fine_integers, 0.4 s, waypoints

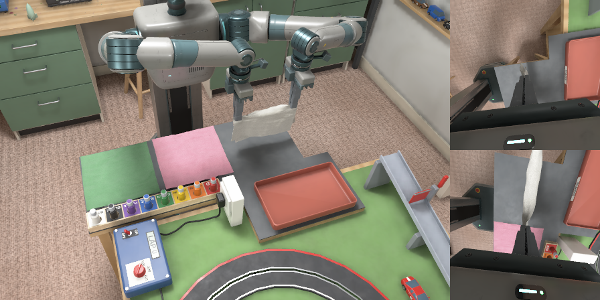R 446 99 177, 0 0 -100, 100 -1 0, 2. L 450 312 178, -1 0 -100, 100 0 -1, 2. Camera 1376 -290 1130, -62 23 -75, 33 94 1
44643,9939,17739,22314,22106,-22,229,44966,31194,17773,-22236,-22167,127,228

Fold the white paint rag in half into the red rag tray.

44840,10004,17849,22299,22121,-39,57,45163,31262,17755,-22234,-22164,134,83
